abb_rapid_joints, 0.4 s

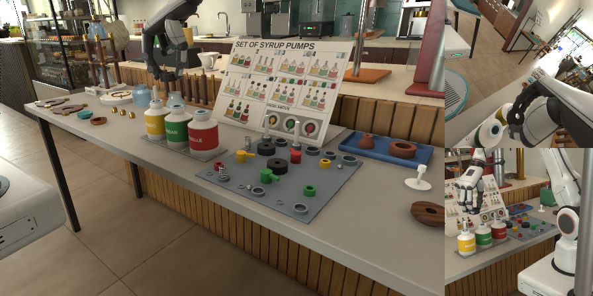R joints 9 26 85 1 103 -153, 591 34 205, 1 -1 -100, -24 97 -1, 40, tips 21 35 176, 34 96 178, 8 98 177, -14 60 79, -31 59 72. Torso joints 472. Base. Camera 19 -576 338, 73 55 -41, 59 -81 -4
MoveAbsJ [8.7,26.1,84.9,1.1,103.4,-152.9], vmax, fine, tool0;
g_MoveTo 40.4;
Set_thumb [21.0,35.3,176.3];
Set_index [33.9,96.2,177.9];
Set_middle [8.4,97.8,177.5];
Set_ring [-13.9,60.2,79.3];
Set_little [-31.0,59.3,72.0];
Set_torso [472.0];
Set_base [0.0,0.0,0.0];

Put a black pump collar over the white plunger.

MoveAbsJ [2.2,28.1,83.6,2.0,103.0,-152.5], vmax, fine, tool0;
g_MoveTo 25.5;
Set_thumb [22.2,50.7,173.0];
Set_index [32.9,89.1,176.5];
Set_middle [8.2,92.1,175.6];
Set_ring [-14.4,59.9,79.3];
Set_little [-30.4,59.2,71.9];
